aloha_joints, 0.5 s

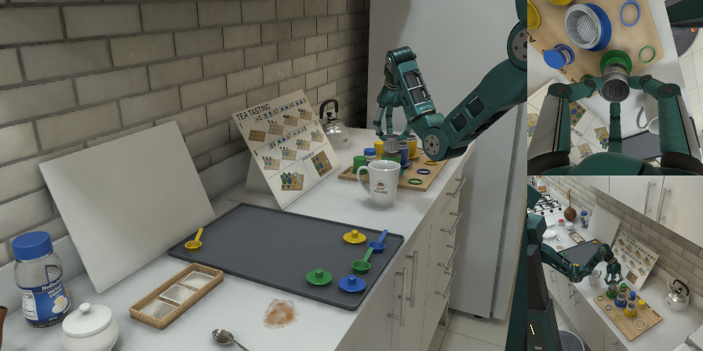R joints 81 36 109 -20 -108 -162, 117 -469 153, 0 0 -100, 38 93 0, 43, tips 0 -29 152, 27 16 153, -26 15 153. Torso joints 722. Base. Camera 899 746 539, -27 -90 -34, -95 30 -5
[1.417, 0.625, 1.901, -0.353, -1.880, -2.823, 0.29, 0.000, -0.029, 0.152, 0.027, 0.016, 0.153, -0.026, 0.015, 0.153, 0.722, 0.000, 0.000, 0.000]

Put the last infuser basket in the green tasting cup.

[1.418, 0.620, 1.872, -0.346, -1.873, -2.815, 0.19, 0.000, -0.020, 0.149, 0.014, 0.008, 0.148, -0.013, 0.008, 0.148, 0.722, 0.000, 0.000, 0.000]
